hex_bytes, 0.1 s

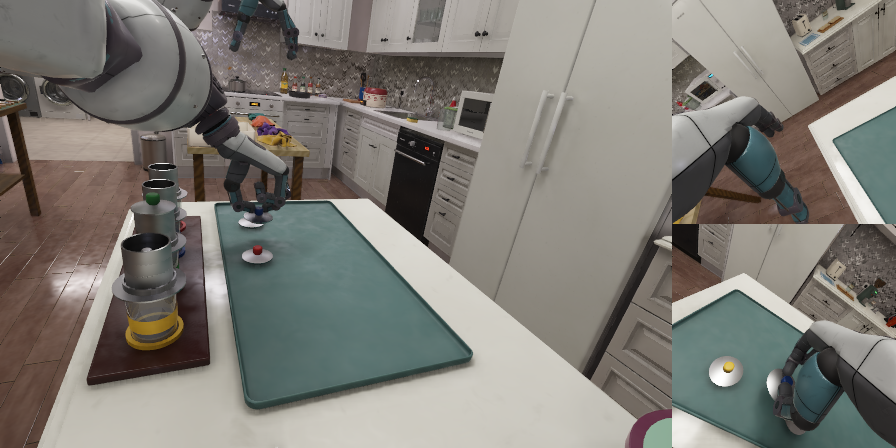R -124 282 679, 1 100 0, 94 -1 35, 4, tips 24 39 133, 27 72 135, 9 55 85. L -182 -30 993, 0 100 0, -92 0 -38, 119, tips 22 14 152, 30 -130 154, 6 -130 154. Camera 353, 4 39 92, 99 -11 0

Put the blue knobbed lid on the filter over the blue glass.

7D975671C800800800FE38008008007FE7F27FE8008008008007FF800800800800000800800800800800800800800800
